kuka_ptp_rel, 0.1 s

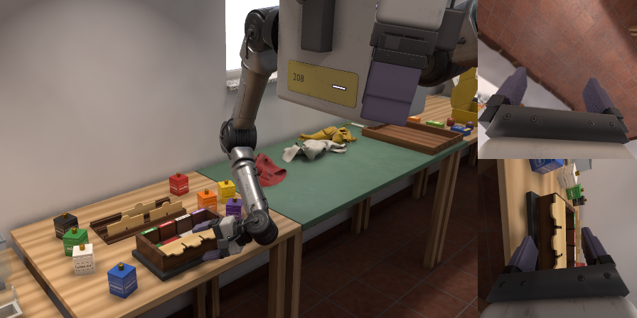R joints -5 30 -68 96 -54 -102 -142, 249 -248 101, 65 -67 -35, 16 -34 93, 74. L joints -9 119 19 113 -65 77 -22, 429 420 670, 19 -2 -98, -77 -62 -13, 94. Torso joints 581. Camera 797 691 785, -54 -76 -37, -81 58 0

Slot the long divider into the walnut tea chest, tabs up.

R: PTP_REL {A1 0.29, A2 -0.93, A3 -0.86, A4 -3.24, A5 -3.38, A6 -0.29, A7 0.31}
L: PTP_REL {A1 -0.07, A2 0.02, A3 0.03, A4 0.01, A5 0.00, A6 -0.08, A7 0.03}
